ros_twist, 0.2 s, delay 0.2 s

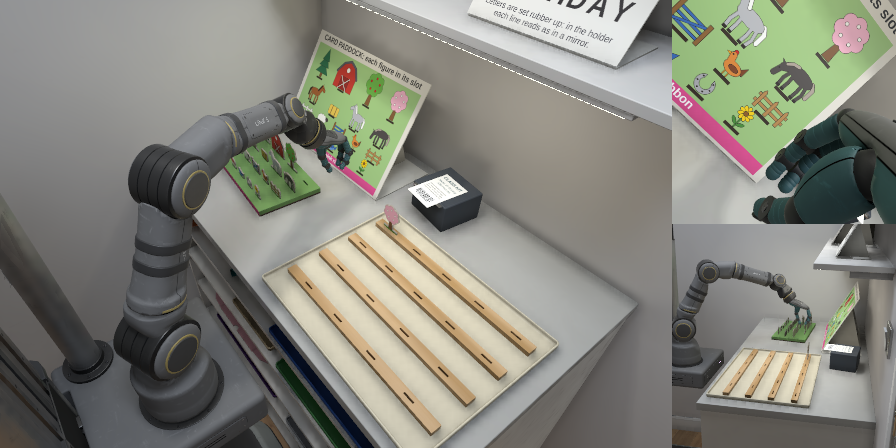R 551 201 130, 8 -1 -100, 100 -2 9, 15, tips 12 26 105, 18 53 105, 3 53 106. Base. Camera 36 -516 769, 43 59 -68, 80 -60 -1

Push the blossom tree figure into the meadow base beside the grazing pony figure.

twist: {linear: {x: 0.069, y: -0.216, z: -0.022}, angular: {x: 0.00, y: 0.00, z: 0.00}}
gripper: {position: 0.015}
thumb: {thumb_x: 0.000, thumb_y: 0.000, thumb_z: 0.000}
index: {index_x: 0.000, index_y: 0.000, index_z: 0.000}
middle: {middle_x: 0.000, middle_y: 0.000, middle_z: 0.000}
cmd_vel: {linear: {x: 0.000, y: 0.000}, angular: {z: 0.00}}
